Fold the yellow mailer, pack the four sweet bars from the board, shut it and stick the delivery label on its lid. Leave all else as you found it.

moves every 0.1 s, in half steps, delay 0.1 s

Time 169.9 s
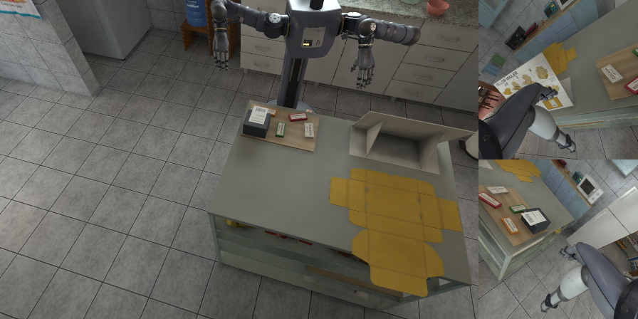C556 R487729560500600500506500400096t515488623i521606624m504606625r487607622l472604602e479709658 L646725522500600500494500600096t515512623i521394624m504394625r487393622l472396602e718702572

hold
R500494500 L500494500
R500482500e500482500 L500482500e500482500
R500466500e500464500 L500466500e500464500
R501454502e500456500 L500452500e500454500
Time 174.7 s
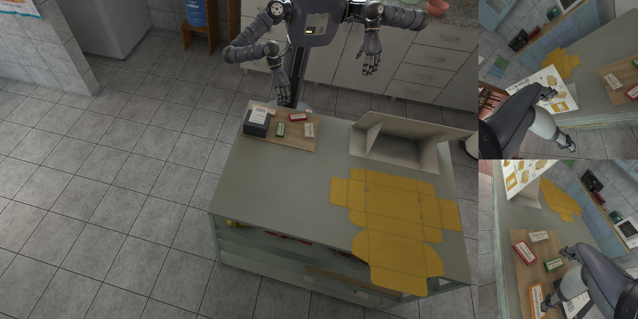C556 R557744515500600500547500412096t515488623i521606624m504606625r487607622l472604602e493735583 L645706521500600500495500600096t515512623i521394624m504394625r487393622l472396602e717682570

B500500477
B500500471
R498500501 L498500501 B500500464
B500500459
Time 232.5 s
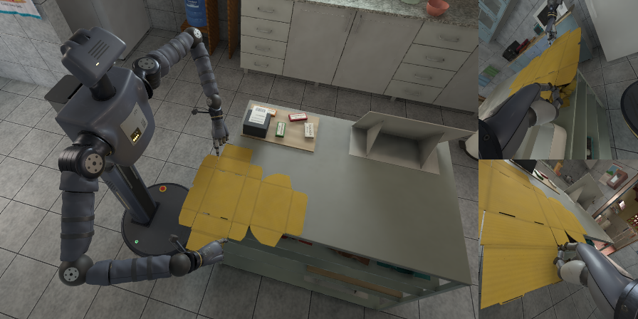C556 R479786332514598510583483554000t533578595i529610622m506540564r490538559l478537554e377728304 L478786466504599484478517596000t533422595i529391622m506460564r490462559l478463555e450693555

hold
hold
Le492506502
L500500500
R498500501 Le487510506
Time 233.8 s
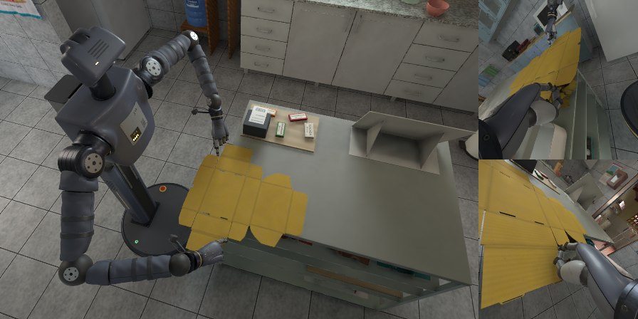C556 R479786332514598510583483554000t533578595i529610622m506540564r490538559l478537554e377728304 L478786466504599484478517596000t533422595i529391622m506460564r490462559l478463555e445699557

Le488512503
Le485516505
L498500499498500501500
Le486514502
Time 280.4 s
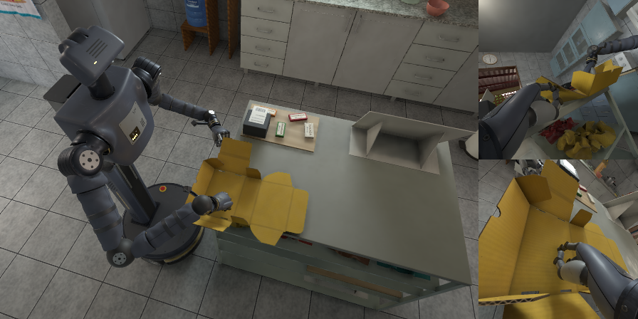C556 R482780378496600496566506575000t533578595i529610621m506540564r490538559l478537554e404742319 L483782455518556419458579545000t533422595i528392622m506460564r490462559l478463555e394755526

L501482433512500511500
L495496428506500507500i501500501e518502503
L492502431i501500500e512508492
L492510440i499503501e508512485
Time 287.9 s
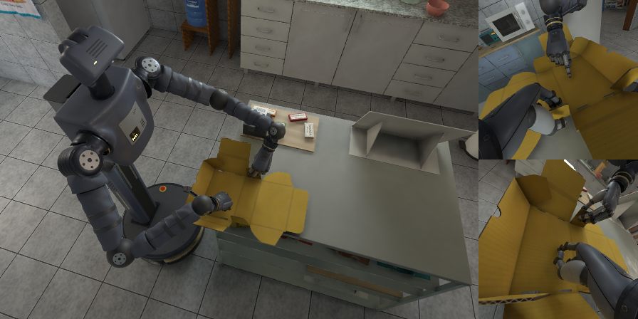C556 R482780377496600496566506575000t533578595i529610621m506540564r490538559l478537554e404742319 L518770419471595509528500596010t515466625i524440626m506441626r491460566l479461560e483727486

Lt500495500i500506500
Lt500495500i500506500
Lt500495500i500506500
Lt500497499i499502499m500503499
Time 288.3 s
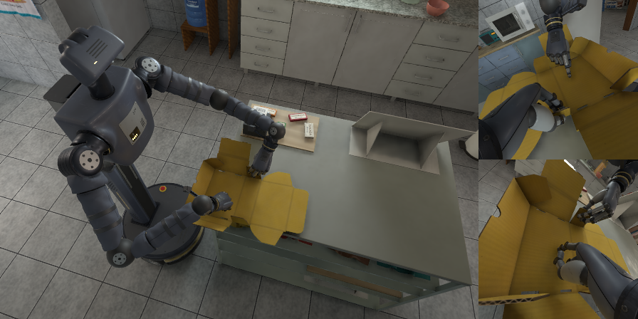C556 R482780377496600496566506575000t533578595i529610621m506540564r490538559l478537554e404742319 L518770419471595509528500596003t515461625i524446626m506441626r491460566l479461560e483727486

Lt501485494i498508496m500508496r500500498l500500498
Lt503473487i496513493m499513493r500500497
Lt504470484i496516492m499513493l501500497
Lr500500497l501499497
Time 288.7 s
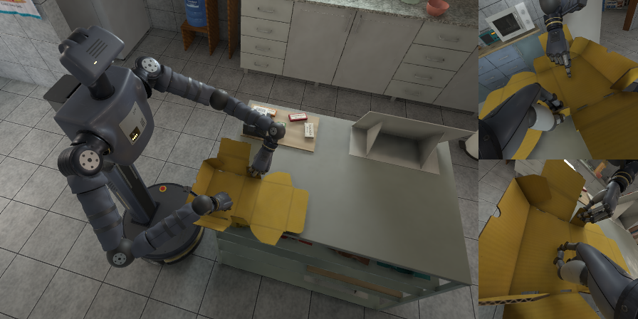C556 R482780377496600496566506575000t533578595i529610621m506540564r490538559l478537554e404742319 L518771419471595509528500596000t515458624i524446626m506445624r491460564l479461558e483727486

Li495517492m500513494r499500497
Ll500500498
Lm499512494r500500497l500500498
hold
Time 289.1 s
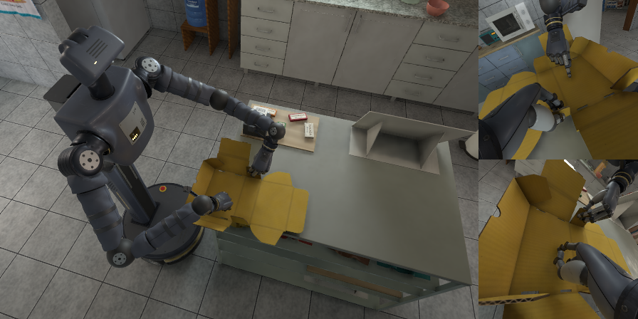C556 R482780377496600496566506575000t533578595i529610621m506540564r490538559l478537554e404742319 L518771419471595508528500596000t516458624i525447625m508446624r490460561l479460555e483727486

Lr500499497l500499498
hold
hold
Ri495484504 L493496504496500487500r500499498l500499498
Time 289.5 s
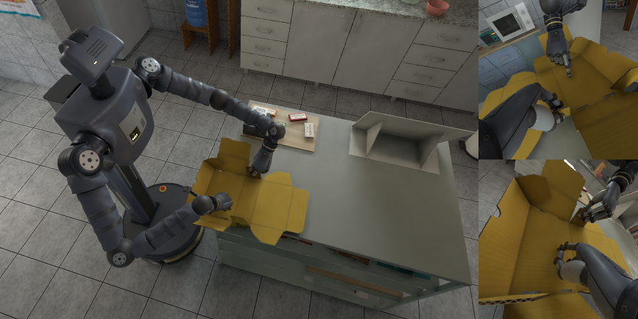C556 R482780377496600496566506575000t533578595i529610621m506540564r490538559l478537554e404742319 L518771419471595508528500596000t516458624i525447625m507445624r490459558l478459553e483727486

L479494506491500471500
L471494509489500464500
L471496509489500464500r499498499e472516575
L469500509490500466500e471514569
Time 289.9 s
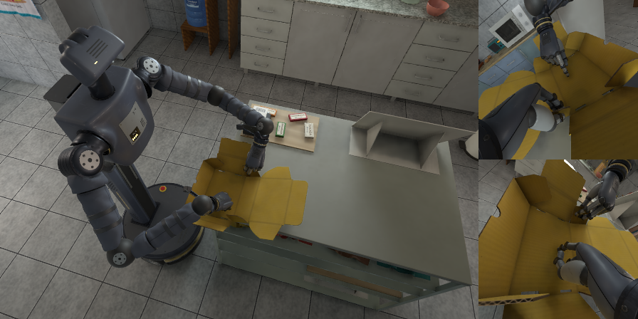C556 R482780378496600496566506575000t533578595i529609621m506540564r490538559l478537554e404742319 L513769420496600501528500596000t515458624i524447625m507446624r490458556l478458551e477732502

L469504509490502467500
Ri495485504 L469508509490502466500
L469512509490500466500
L469516509490500467500
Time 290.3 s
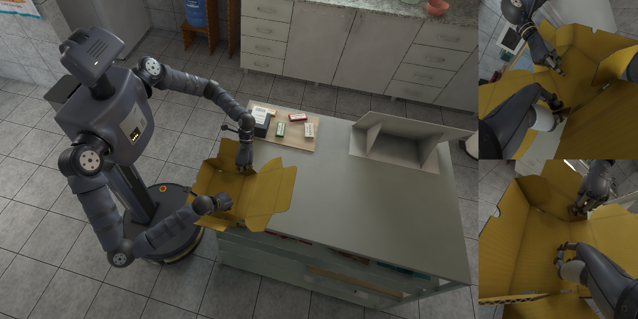C556 R482780378496600496566506575000t533578595i529610621m506540564r490538559l478537554e404742319 L508770422520598494528500596000t515459624i524447625m507446624r490457556l478458551e471735512

L469520507490500467500
L473522506491500469500t506471485
L475524507491500471500
Ri495485505 L479526506491500471500
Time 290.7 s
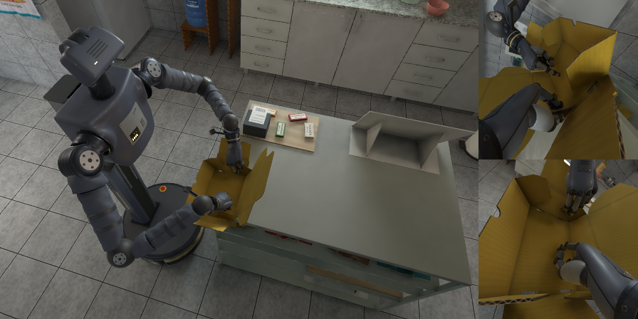C556 R482780378496600496566506575000t533578595i529610621m506540564r490538559l478537554e404742319 L503773423547587486528500596000t514459623i524448625m507446623r490457556l478458551e459739524

L480526504494502475500
L486520502498502486500t508471485
Ri495486504 L492514502499500496500
Ri495487504
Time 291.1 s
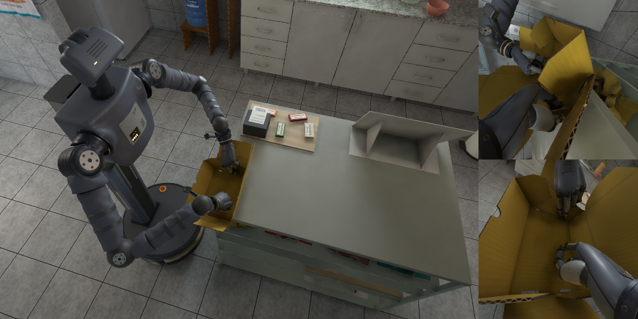C556 R482780377496600496566506575000t533578595i529610622m506540564r490538559l478537554e404742319 L501775423559579483528500596000t514459623i524448625m507446623r490457556l478458551e454741527

hold
hold
R498524494
R502510499i495487503 Lt509470485
R503496503
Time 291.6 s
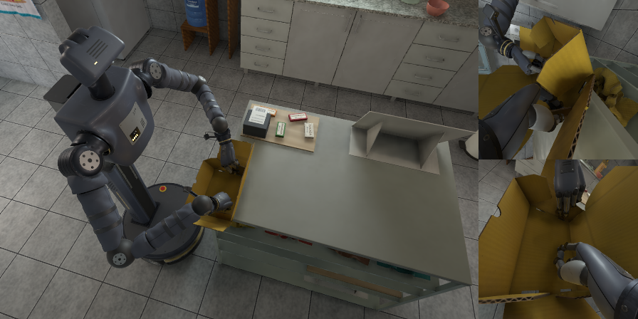C556 R482780377495600495565507575000t533578595i529610622m506540564r490538559l478537554e405742320 L501775423559579482528500596000t514459623i524448625m507446623r490457556l478458551e453741528

R502484501i495487503
R500468500i497490502
R499454502i502504499
R492456509494498502500i504510498
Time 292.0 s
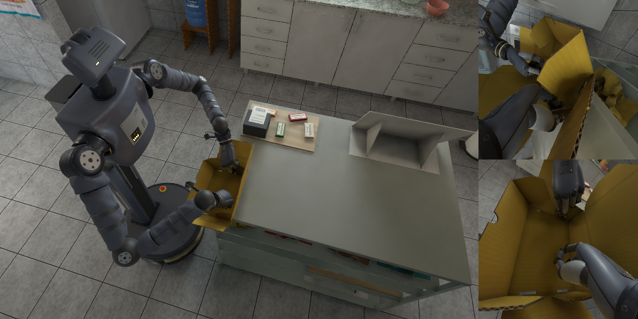C556 R482775378491599490566513574000t533578595i524596625m506540564r490538559l478537554e409740320 L501775423559579482528500596000t514459624i524448625m507446623r490457556l478458551e453741528

R480468518494494502500i504511497
R464474532493488504500i503507498
R448472543491482505500 Lt510470484
R438464550491478505500i501502499
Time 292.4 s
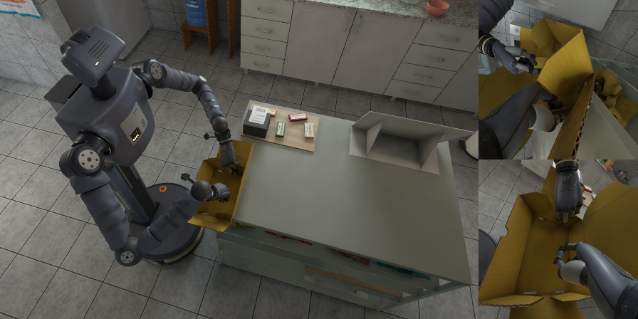C556 R476767383490598485560518578000t533578595i528609622m506540564r490538559l478537554e412739320 L501775423559579482528500596000t514459624i524448625m507446623r489457556l478458551e453741528

R431460554492476507500
R430462552492476507500
R433466547493476506500
R442478538495480506500
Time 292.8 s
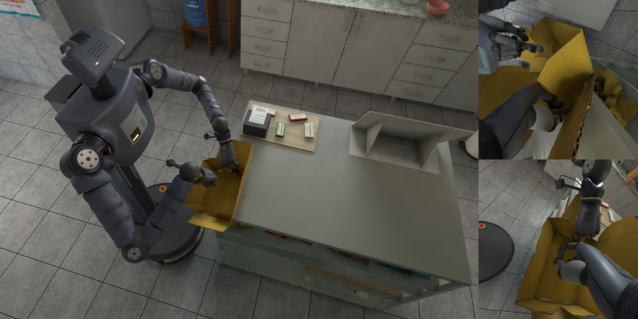C556 R461759394490597477545525586000t533578595i529610621m506540564r490538559l478537554e418738324 L501775423559579482528500596000t515459624i524448625m507446623r490457556l478458551e453741528

R457492532495484506500
R471508528495486506500
R480522525493488506500
R494530521490488501500
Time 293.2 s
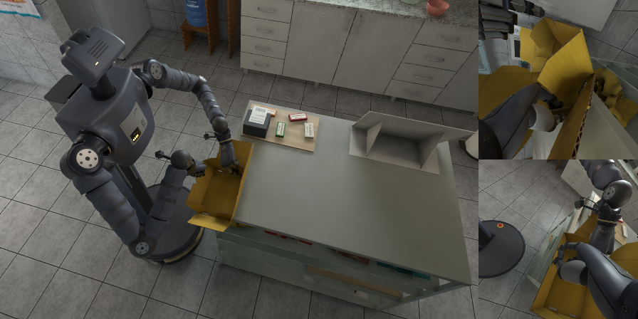C556 R452758400490595472533530590000t533578595i529610621m506540564r490538559l478537554e422739328 L501775423559579482528500596000t515459624i524448625m507446623r490457556l478458551e453741528

R506532513490484495500
R518528505490478486500
R525524501490474480500
R529514498488476481500
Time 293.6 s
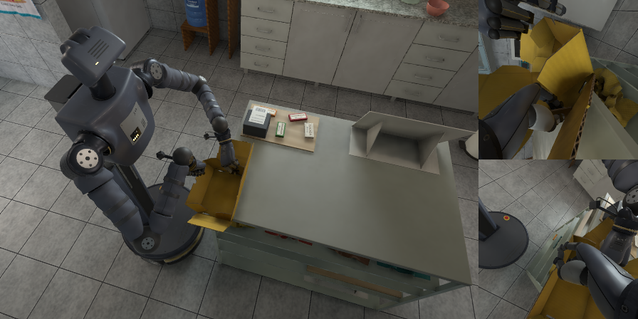C556 R455764402501593463522536591000t533578595i529610621m506540564r490538559l478537554e424739330 L501775423559579482528500596000t515459624i524448625m507446623r490457556l478458551e453741528

R530500495488480481500
R532486497487482479500 Lt511470484i495517492
R532478497487484477500
R530478495488486481500i499500500
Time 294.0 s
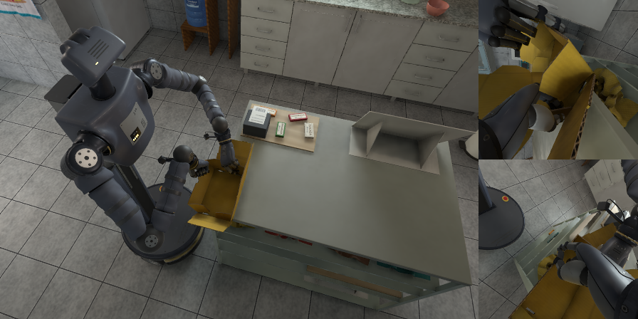C556 R461764401519588457515541590000t533578595i529610621m506540564r490538559l478537554e427736330 L501775423559579482528500596000t515459624i525448625m507446623r490457556l478458551e453741528

R526482496490490486500
R524488495493494490500
R522492496496498493500
R513498496i498499501
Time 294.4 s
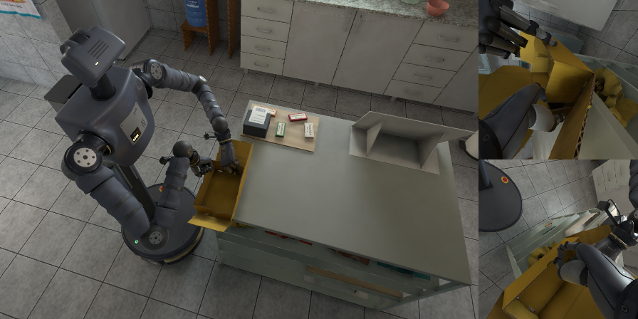C556 R468760400533581452512547588000t533578595i530610621m506540564r490538559l478537554e432732331 L501775423559579482528500596000t516459624i526448625m507446623r490457556l478458551e453741528

R506498500499500498500
hold
R502500499
Ri497500500
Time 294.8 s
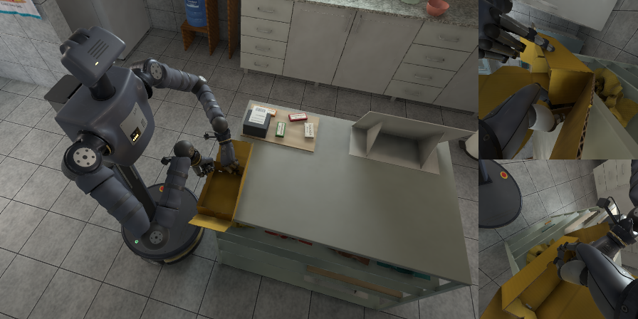C556 R469759400534581452512547587000t533578595i530610622m506540564r490538559l478537554e432732331 L501775423559579482528500596000t516459624i526448625m507446623r490457556l478458551e453741528

L497510503501500496500
L497510503497500484500
L497512503494500479500
L497512503494500479500
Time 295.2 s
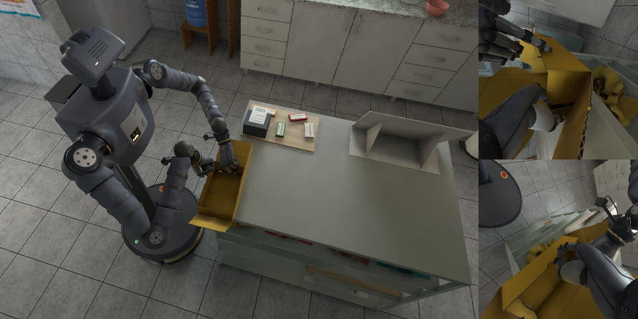C556 R469759400534581452512547587000t533578595i529610622m506540564r490538559l478537554e432732331 L501775423564575481528500596000t516459624i526448625m507446623r490457556l478458551e451742529

L497510503498500486500
Lt511469484m498511495
hold
hold
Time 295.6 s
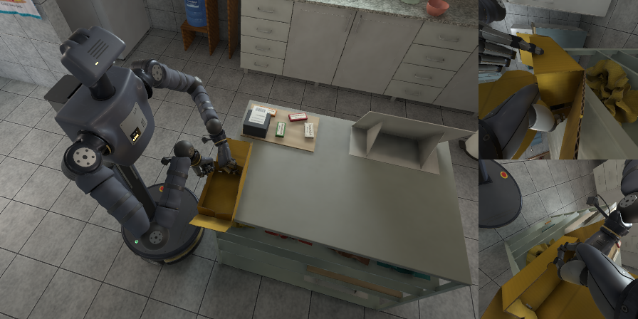C556 R469759400534581452512547587000t533578595i529610622m506540564r490538559l478537554e432732331 L501775424571567479528500596000t516459624i526448625m507446624r490457556l478458551e447744530

L500508500499500496500
L500510500498500494500
L501508502501500496500
Ri498500499 L501508502
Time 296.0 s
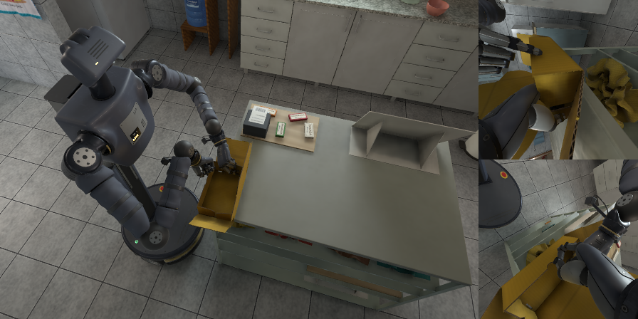C556 R469759400534581452513547587000t533578595i528610622m506540564r490538559l478537554e432732331 L501775424573564478528500596000t516459624i526448625m507446624r490457556l478458551e446744530

hold
hold
Ri498498500 L501508502499500496500i493518491
Ri499500500 L501510502498500492500
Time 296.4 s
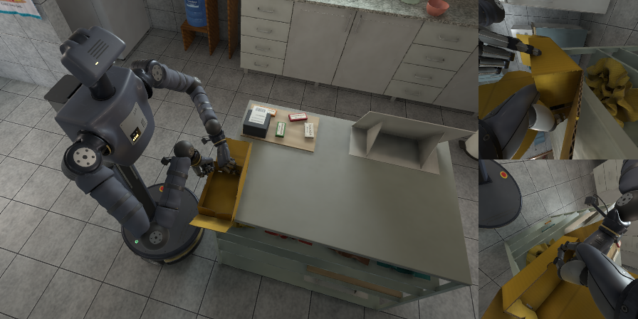C556 R469759400534581452513547587000t533578595i528610621m506540564r490538559l478537554e432732331 L501775423574564478528500596000t517459624i525448625m507446624r489457556l478458551e445745530

hold
L501510502
Ri500500501
L501510502501500498500
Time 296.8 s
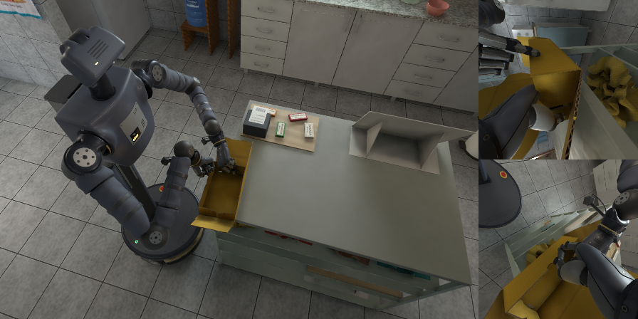C556 R470759400534581452513547587000t533578595i528610621m506540564r490538559l478537554e432732331 L501775423575563478528501596000t517459624i523447625m507446624r490457556l478458551e444745530

Ri500499501
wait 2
Re508482491
Ri501500500e516460483
Re520450482
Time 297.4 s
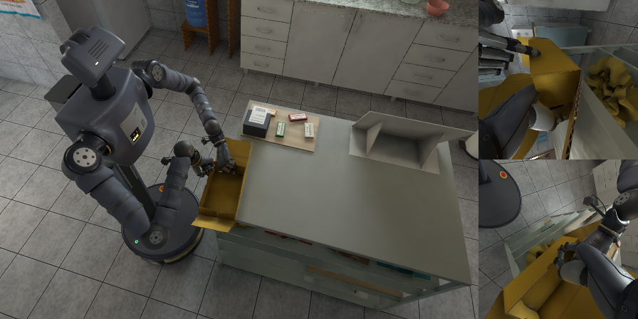C556 R470759400534581452513547587000t533578595i528609622m506540564r490538559l478537554e432730330 L501775423575563478528500596000t517459624i523447625m507446624r490457556l478458551e444745530

Re520448482
R494500502e517458487 Lt509470484i496518491
R477500507e507482496
R466502506504498501500e491502492
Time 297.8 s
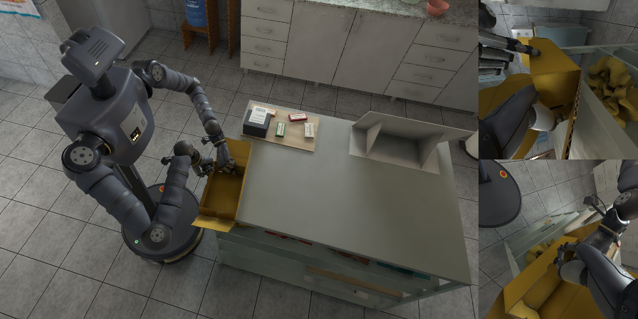C556 R468759400534580451513547587000t533578595i529609622m506540564r490538559l478537554e437719326 L501775423575563478528500596000t517459624i525447625m507446624r490457556l478458551e444745530

R469508495513492502500
R477516480520488504500
R483520463528486504500
R482522453534488502500
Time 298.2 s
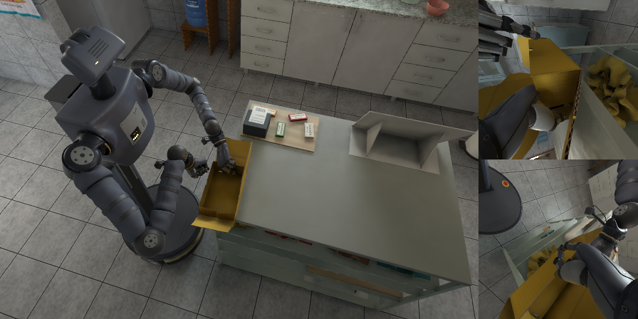C556 R462762398535586463506537593000t533578595i529609622m506540564r490538559l478537554e425721316 L501775423575562478528501596000t517459624i526447625m507447624r490457556l478458551e444745530

R479522444536492495500
R477520438536496489500
R475516437535500483500
R475516437531506478500
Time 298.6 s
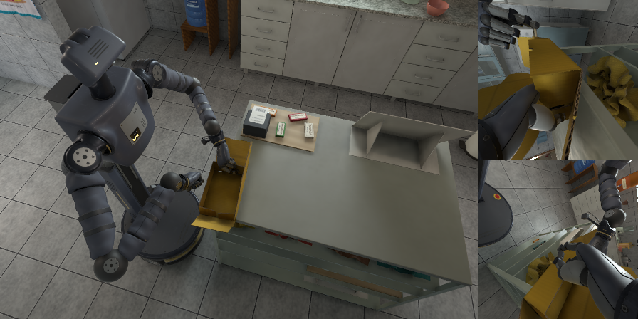C556 R458766388539591486502514599000t533578595i529609622m506540564r490538559l478537554e403718302 L501775423575562478528501596000t517459624i526447625m507447624r490457556l478458551e444745530

R475514438528510475500
R474514441526512474500
R475516445522514470500
R476516449520514469500
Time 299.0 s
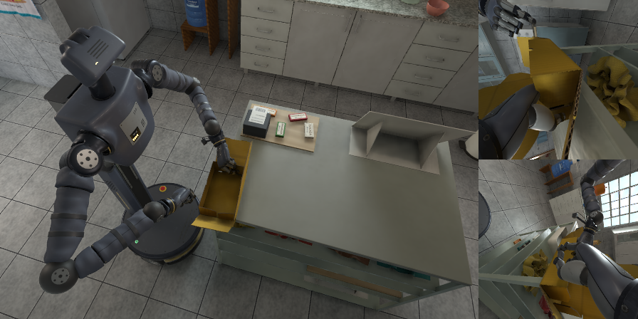C556 R453769375555584502509491599000t533578595i529609622m506540564r490538559l478537554e375707295 L501775423575562478528501596000t517459624i526447625m507447624r490457556l478458551e444745530

R477518451520516469500
R477520452520518469500
R475520457518516470500 Lt507470484
R479518465513514475500e494496500
